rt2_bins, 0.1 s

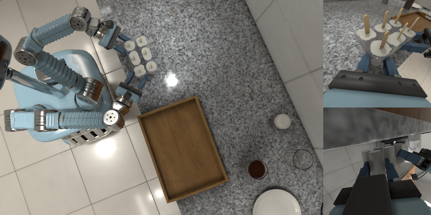R 144 475 964, -65 74 -18, -75 -66 -1, 46. L 25 476 958, 62 60 -50, 70 -71 0, 38. Camera 409 459 2004, -10 4 -99, 38 93 0

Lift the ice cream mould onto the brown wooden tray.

0 130 127 131 128 128 127 158 130 128 131 128 128 127 178
